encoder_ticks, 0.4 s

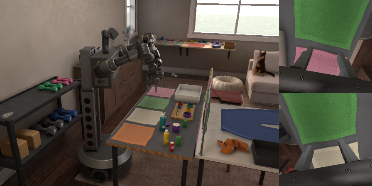R joints 120 11 -119 111 -58 19 111, 470 -92 150, 0 0 -100, 98 -21 0, 60. L joints 119 6 -122 101 -57 24 81, 507 75 149, 0 1 -100, -98 21 0, 60. Torso joints 652. Base. Camera 573 -2082 906, -10 93 -36, 99 11 1
3409,2168,694,3310,1386,2270,3307,60,3405,2116,656,3195,1402,2316,2971,60,652,0,0,2048

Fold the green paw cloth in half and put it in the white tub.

3346,2159,671,3300,1397,2206,3300,53,3344,2101,641,3181,1415,2260,2971,54,652,0,0,2048
